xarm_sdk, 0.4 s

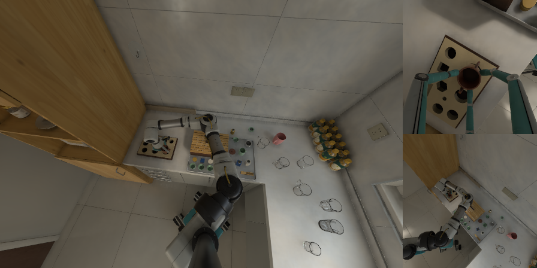R 585 -173 82, 10 -13 -99, -57 81 -17, 53, tips 0 -36 199, 29 16 199, -25 14 199. Base. Head -46 59. Camera 53 -56 1072, 36 -37 -86, -72 -70 0
arm.set_servo_cartesian([585.1, -172.8, 82.5, -170.4, 0.3, -145.0])
arm.set_gripper_position(257)
arm.move_thumb(0.0, -36.4, 198.9)
arm.move_index(29.3, 16.5, 199.5)
arm.move_middle(-24.8, 14.4, 199.1)
base.move(0.0, 0.0, 0.0)
head.move(-45.8, 58.8)

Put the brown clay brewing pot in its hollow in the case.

arm.set_servo_cartesian([583.1, -171.9, 75.9, -172.4, 0.0, -143.5])
arm.set_gripper_position(185)
arm.move_thumb(1.0, -15.4, 193.9)
arm.move_index(6.3, -3.5, 190.5)
arm.move_middle(-8.2, 0.5, 193.1)
base.move(0.1, 0.0, 0.0)
